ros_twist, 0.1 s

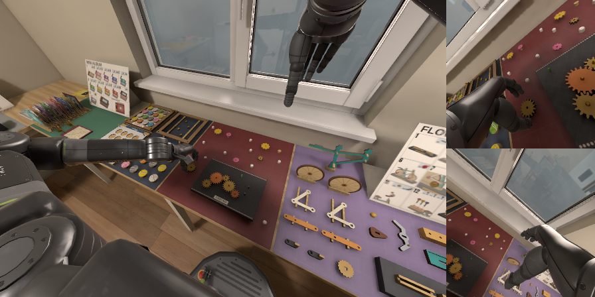R 436 29 432, 0 0 -100, 100 0 0, 96, tips 15 -12 123, 21 106 124, 4 106 125, -13 107 122, -28 104 102. L 409 346 37, 0 0 -100, -100 -1 0, 57, tips 15 -10 125, 24 -82 125, 6 -83 125, -10 -41 65, -21 -39 59. Camera 106 36 575, 61 29 -74, 40 -92 -3

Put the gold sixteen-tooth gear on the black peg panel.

right_twist: {linear: {x: 0.000, y: 0.000, z: 0.000}, angular: {x: 0.00, y: 0.00, z: 0.00}}
right_gripper: {position: 0.096}
right_thumb: {thumb_x: 0.000, thumb_y: 0.000, thumb_z: 0.000}
right_index: {index_x: 0.000, index_y: 0.000, index_z: 0.000}
right_middle: {middle_x: 0.000, middle_y: 0.000, middle_z: 0.000}
right_ring: {ring_x: 0.000, ring_y: 0.000, ring_z: 0.000}
right_little: {little_x: 0.000, little_y: 0.000, little_z: 0.000}
left_twist: {linear: {x: -0.003, y: 0.001, z: -0.010}, angular: {x: 0.00, y: 0.00, z: 0.00}}
left_gripper: {position: 0.057}
left_thumb: {thumb_x: 0.000, thumb_y: 0.000, thumb_z: 0.000}
left_index: {index_x: 0.000, index_y: 0.000, index_z: 0.000}
left_middle: {middle_x: 0.000, middle_y: 0.000, middle_z: 0.000}
left_ring: {ring_x: 0.000, ring_y: 0.000, ring_z: 0.000}
left_little: {little_x: 0.000, little_y: 0.000, little_z: 0.000}
